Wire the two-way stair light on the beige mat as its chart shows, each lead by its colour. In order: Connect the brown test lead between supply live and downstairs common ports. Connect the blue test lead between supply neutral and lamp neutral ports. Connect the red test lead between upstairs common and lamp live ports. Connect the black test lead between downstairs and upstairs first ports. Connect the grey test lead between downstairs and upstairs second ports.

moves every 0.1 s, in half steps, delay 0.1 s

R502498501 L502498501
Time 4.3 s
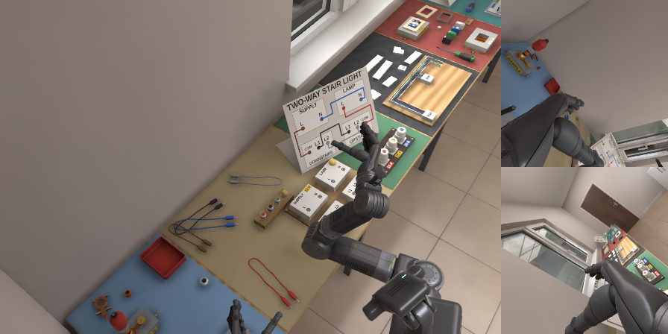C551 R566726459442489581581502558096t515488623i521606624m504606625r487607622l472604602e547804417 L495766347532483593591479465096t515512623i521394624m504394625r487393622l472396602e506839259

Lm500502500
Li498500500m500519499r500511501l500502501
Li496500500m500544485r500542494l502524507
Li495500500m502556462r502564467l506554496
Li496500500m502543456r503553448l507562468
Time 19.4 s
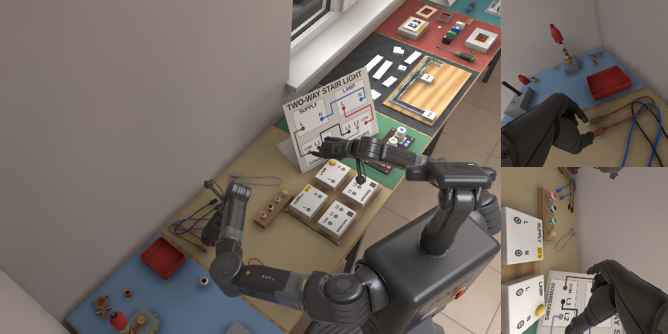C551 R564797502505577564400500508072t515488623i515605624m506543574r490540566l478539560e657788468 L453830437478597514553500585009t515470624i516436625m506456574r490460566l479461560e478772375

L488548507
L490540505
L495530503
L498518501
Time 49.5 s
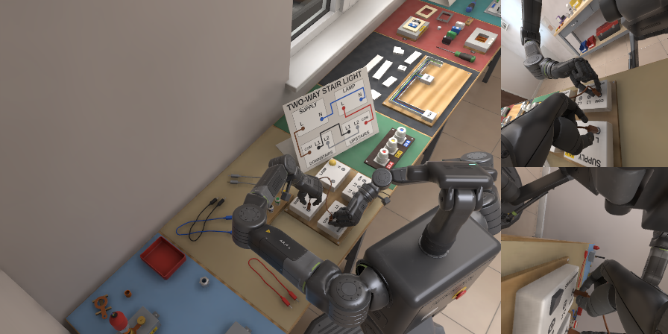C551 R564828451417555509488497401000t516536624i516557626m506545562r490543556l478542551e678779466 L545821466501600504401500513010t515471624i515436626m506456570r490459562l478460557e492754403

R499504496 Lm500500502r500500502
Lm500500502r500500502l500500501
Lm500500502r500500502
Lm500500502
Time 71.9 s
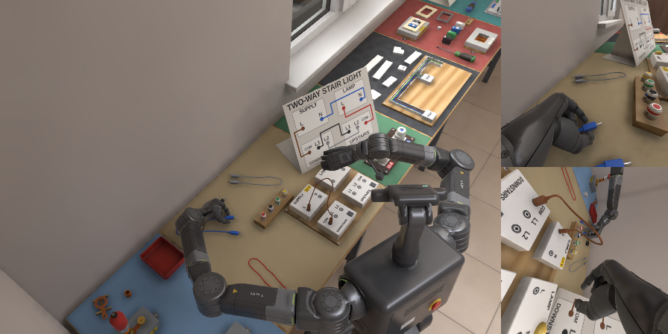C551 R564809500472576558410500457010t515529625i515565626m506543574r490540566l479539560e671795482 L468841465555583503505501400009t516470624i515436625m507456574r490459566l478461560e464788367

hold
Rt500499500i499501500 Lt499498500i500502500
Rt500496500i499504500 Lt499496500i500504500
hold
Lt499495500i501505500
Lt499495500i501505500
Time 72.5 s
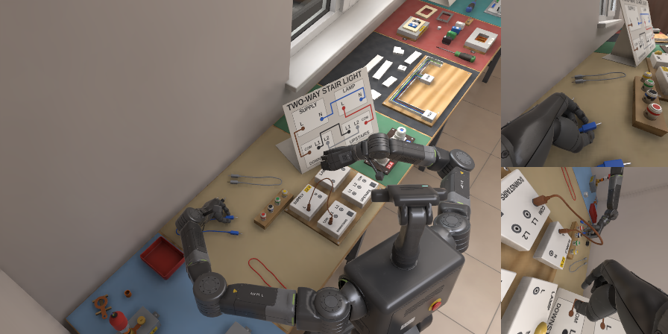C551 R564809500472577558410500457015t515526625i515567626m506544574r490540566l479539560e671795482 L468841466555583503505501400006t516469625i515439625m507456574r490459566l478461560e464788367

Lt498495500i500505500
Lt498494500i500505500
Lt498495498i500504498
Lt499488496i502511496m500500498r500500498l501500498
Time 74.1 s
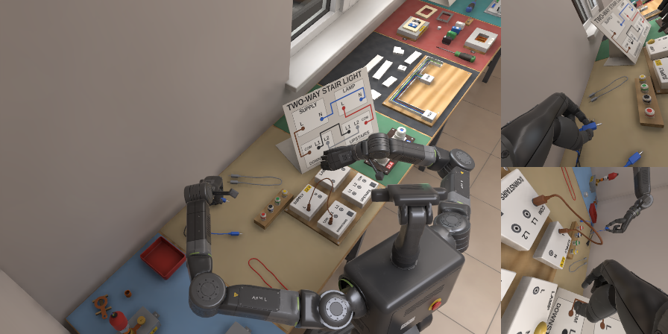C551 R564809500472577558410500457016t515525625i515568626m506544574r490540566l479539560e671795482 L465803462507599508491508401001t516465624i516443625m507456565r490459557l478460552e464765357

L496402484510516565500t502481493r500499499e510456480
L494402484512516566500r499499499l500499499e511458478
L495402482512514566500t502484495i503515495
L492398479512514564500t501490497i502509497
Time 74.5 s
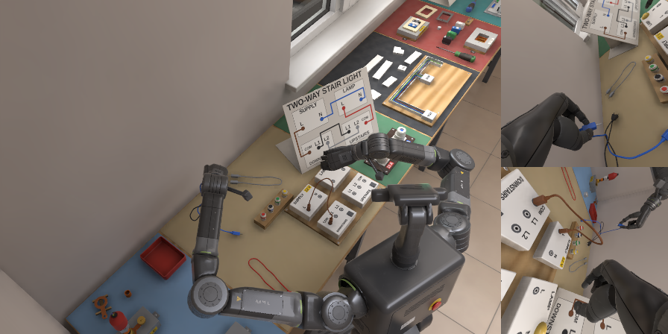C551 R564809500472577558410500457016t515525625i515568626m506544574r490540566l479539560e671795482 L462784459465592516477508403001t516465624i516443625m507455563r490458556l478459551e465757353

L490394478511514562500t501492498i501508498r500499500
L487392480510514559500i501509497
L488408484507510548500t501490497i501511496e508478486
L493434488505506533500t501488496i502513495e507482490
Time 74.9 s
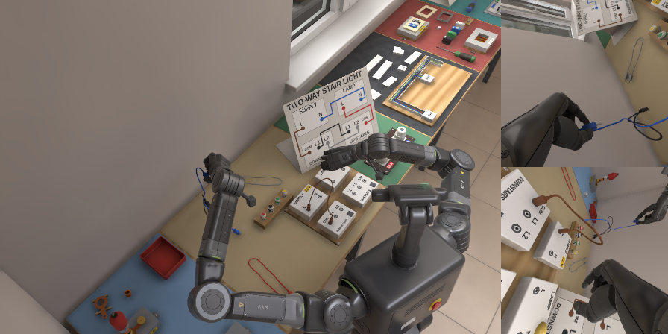C551 R564809500472577558410500457016t515525625i515568626m506544574r490540566l479539560e671795482 L458763456433569528465504406001t516465625i516442626m507455563r490457556l478458551e467753348

L496456493503504518500t502486495i502514494
L497468495t502484494i503515494
L499448496t502482494i503516494
L504418495i502517493
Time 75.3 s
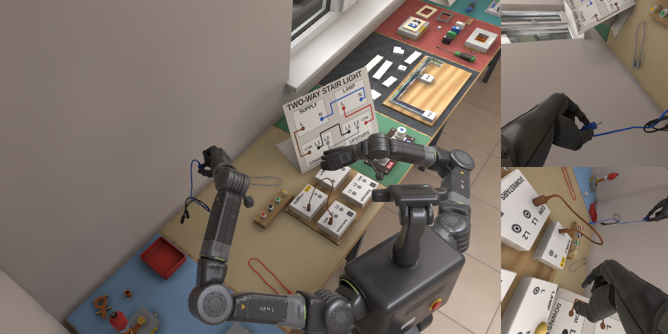C551 R564809500472577558410500457016t515525625i515568626m506544574r490540566l479539560e671795482 L456752454424557531462500408001t517465624i517443625m507455563r490457556l478458551e468750347

L511398493500502500500t501482494i501518493
L514398489e522454517
L517404486500504500500e523456513
L517408484502504501500e522460511
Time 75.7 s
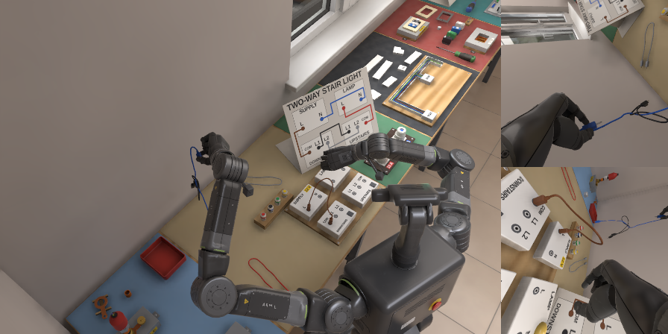C551 R564809500472577558410500457016t515525625i515568626m506544574r490540566l479539560e671795482 L457736453425557532461500408000t517464624i516443626m507455563r490457556l478458551e471743350

L520416481502506501500e520466510
R499496496 L523422478500508500500
R485488479500498500500 L527434473500510500500
R465476456501496502500 L529440471500510500500
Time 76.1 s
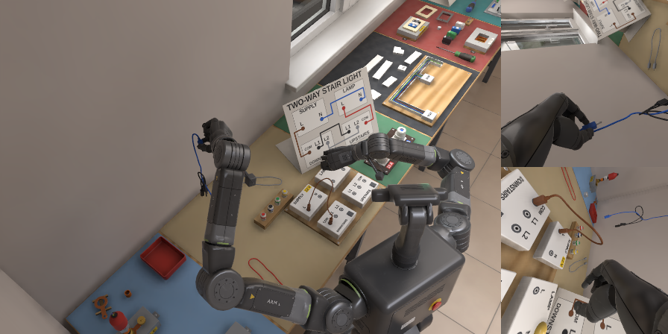C551 R564809500473577558410500457016t515525625i515568626m506544574r490540566l479539560e671795482 L461720450426557535457500410000t517464624i516443626m507455563r490457556l478458551e475736352

R440460428503490503500 L531454467500510500500
R423450406507486506500 L533462466500512500500
R414444395508484507500 L534474464500512500500
R413444393508482507500 L533484466500512500500
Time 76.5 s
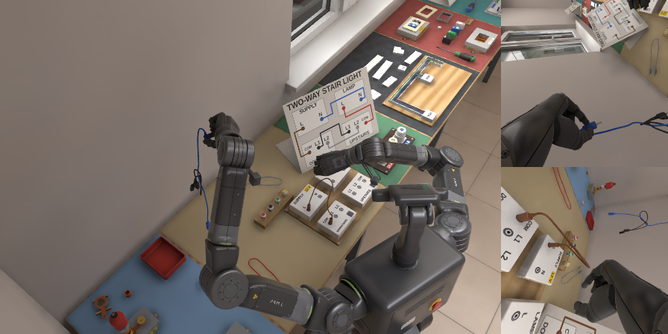C551 R554803488468575558412499452016t515525625i515568626m506544574r490540566l479539560e660794486 L467710445429557541451500413000t517464624i516443626m507455563r490457556l478458551e477733351

R415444393508480507500 L532492470499510502500t501485495i503516494e493512489
R414444395508478507500 L529496473500510500500t500491497i502510496
R414444397510478509500 L523498478500508500500t500493498i502509497
R414446397510478509500 L521498479500508500500i501509497
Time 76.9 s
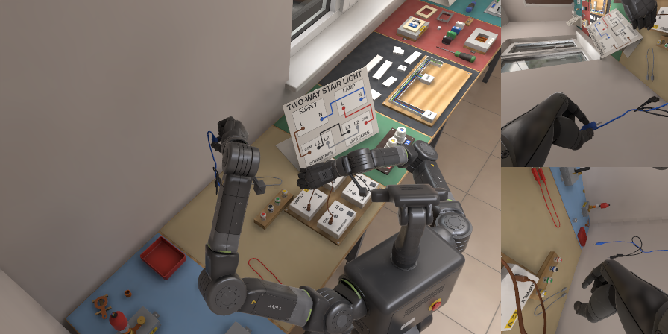C551 R536792468457570557419499441016t515525625i515568626m506544574r490540566l479539560e637789489 L473708439432557546444500417001t517464624i516443626m507455563r490457556l478458551e476735349

R414446395510478509500 L520498483500506500500t500492498
R412446395508478509500 L519496487500506500500
R409448398508478509500 L514496489
R406450401508480509500 L512496493
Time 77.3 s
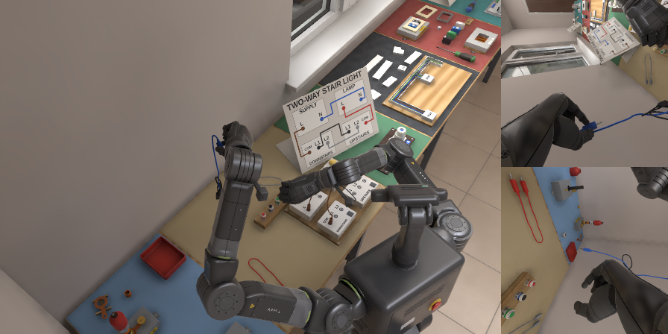C551 R518782448446564555429499430016t515525625i515568626m506544574r490540566l479539560e614782485 L476708436434557549441500420001t517465625i516443626m507455563r490457556l478458551e475736347

R401454406508482507500e396452442 L509498497500502500500
R398464415507486506500e417432442 L507498498
R410484446505490506500e450428456
R430502481e477444472
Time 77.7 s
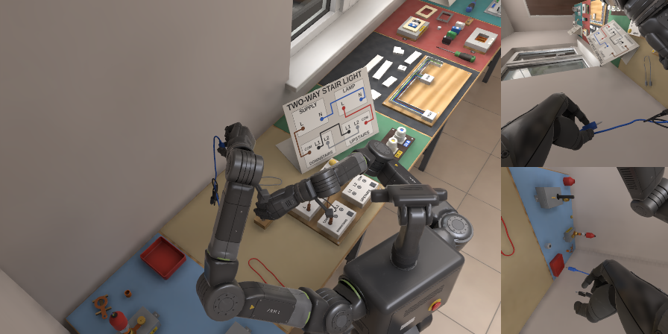C551 R498774429437559551437500422016t515525625i515568626m506544574r490540566l479539560e594771475 L477708435435557550439500420001t517465625i516443626m507455563r490457556l478458551e475736347

R462508503e491472487
Re497490495
hold
hold
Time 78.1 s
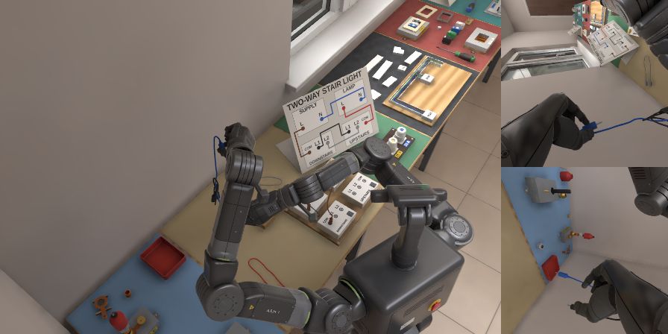C551 R488774427435558550439500421016t515525625i515568626m506544574r490540566l479539560e591764471 L477708435435557550439500421001t517465625i516443626m507455563r490457556l478458551e475736347

hold
hold
hold
R506496502 L504496499
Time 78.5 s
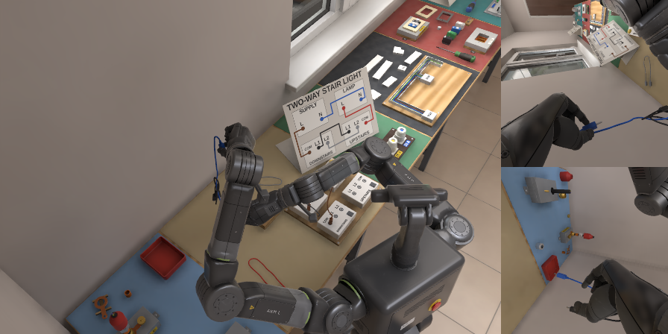C551 R488774427435557550439500421016t515525625i515568626m506544574r490540566l479539560e591764471 L477708435435557550439500421001t517465625i516443626m507455563r490457556l478458551e475736347

L506496500
hold
R502498499
hold
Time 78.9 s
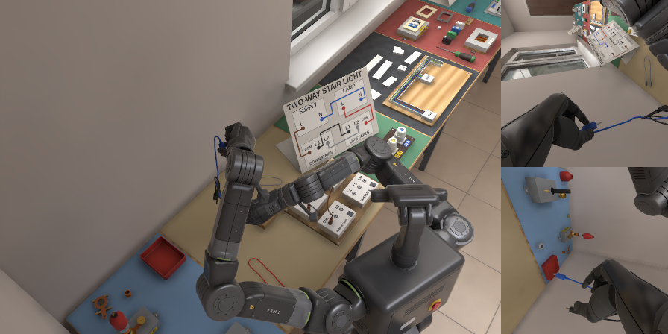C551 R488774427435557550439500421016t515525625i515568626m506544574r490540566l479539560e591764471 L477708435435557550439500421001t517465625i516443626m507455563r490457556l478458551e475736347

hold
hold
hold
hold
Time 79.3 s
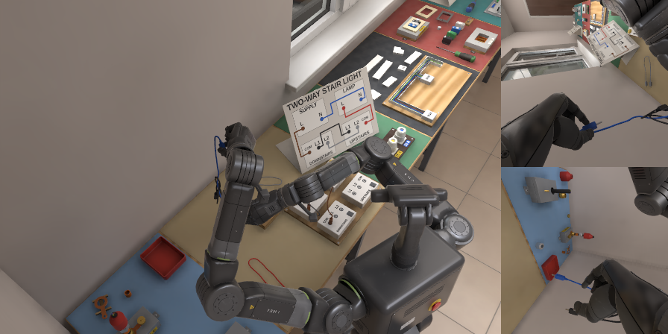C551 R488774427435557550439500421016t515525625i515568626m506544574r490540566l479539560e591764471 L477708435435557550439500421001t517465625i516443626m507455563r490457556l478458551e475736347

hold
hold
hold
hold
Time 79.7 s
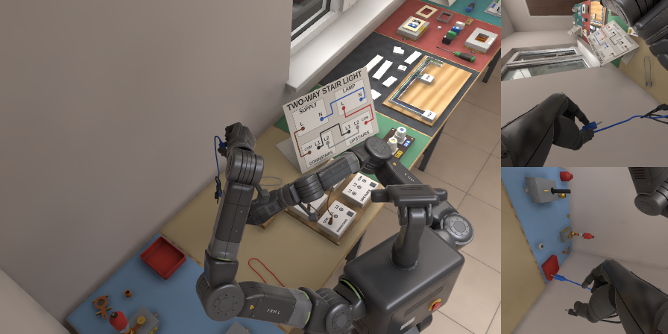C551 R488774427435557550439500421016t515525625i515568626m506544574r490540566l479539560e591764471 L477708435435557550439500421001t517465625i516443626m507455563r490457556l478458551e475736347

hold
hold
hold
hold
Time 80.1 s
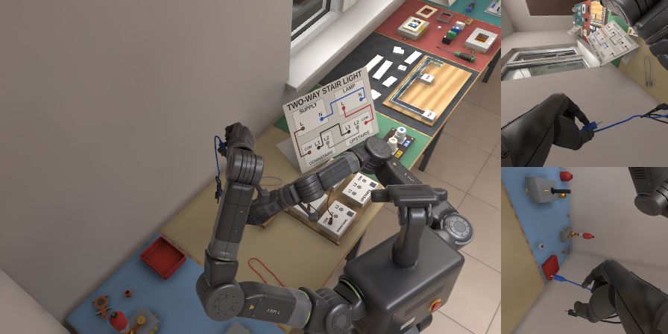C551 R488774427435557550439500421016t515525625i515568626m506544574r490540566l479539560e591764471 L477708435435557550439500421001t517465625i516443626m507455563r490457556l478458551e475736347

hold
hold
hold
R485488523499490498500e506480500
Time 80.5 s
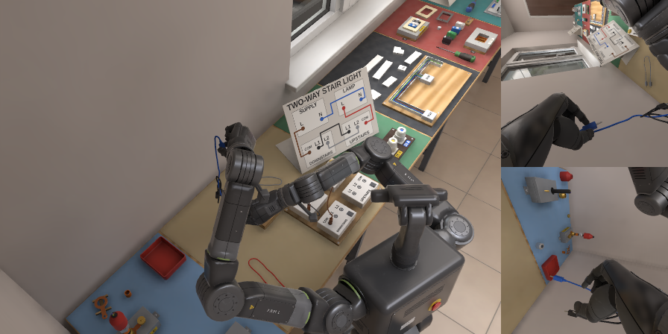C551 R488774427435557550439500421016t515525625i515568626m506544574r490540566l479539560e591764471 L477708435435557550439500421001t517465625i516443626m507455563r490457556l478458551e475736347

R466476544496480493500e509464497
R455470560493476494500e508464494
R457474554495476494500e492474485
R461480547497478495500e480492482
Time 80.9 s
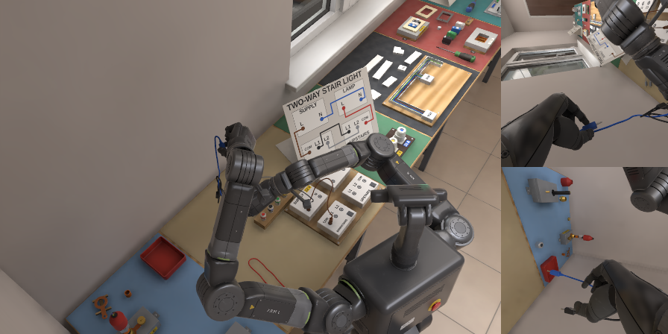C551 R482771434433561542447500415016t515525625i515568626m506544574r490540566l479539560e592759470 L477708435435557550439500421001t517465625i516443626m507455563r490457556l478458551e475736347

R463486539497482495500e471500477
R468496530497486497500e475500478
R472504525499488498500e473502477
R478508517e477504481
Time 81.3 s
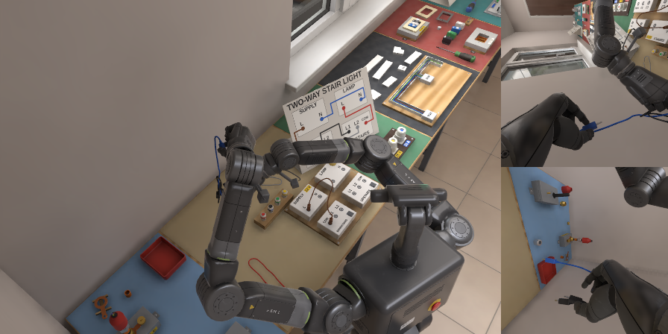C551 R474769442430564532458499409016t515525625i515568626m506544574r490540566l479539560e588758467 L477708435435557550439500421001t517465625i516443626m507455563r490457556l478458551e475736347

R483512509e484506485
R488508505e489498488
R495508503e494494492
R499502502
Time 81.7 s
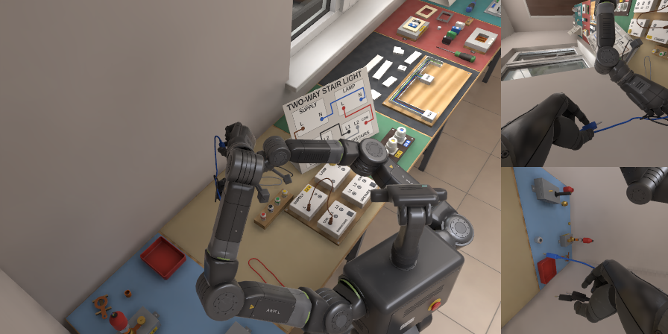C551 R470771444430565529461500408016t515525625i515568626m506544574r490540566l479539560e585758464 L477708435435557550439500421001t517465625i516443626m507455563r490457556l478458551e475736347

L504494499
hold
hold
hold
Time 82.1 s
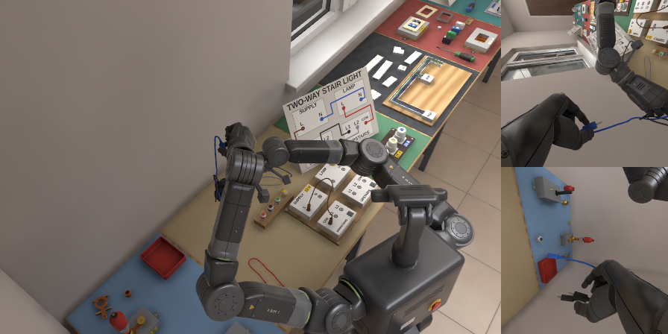C551 R470772444430565529461500408016t515525625i515568626m506544574r490540566l479539560e585757464 L477708435435557550439500421001t517465625i516443626m507455563r490457556l478458551e475736347

hold
hold
hold
hold
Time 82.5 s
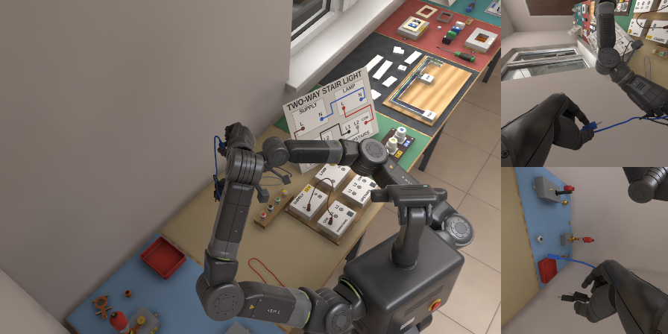C551 R470772445430565529461500408016t515525625i515568626m506544574r490540566l479539560e585757464 L477708435435557550439500421001t517465625i516443626m507455563r490457556l478458551e475736347

R500498506t500504500i500497500
R499498510t501508500i501493500e497498495
R500498508i501493500
R501498502t500507499i501493499
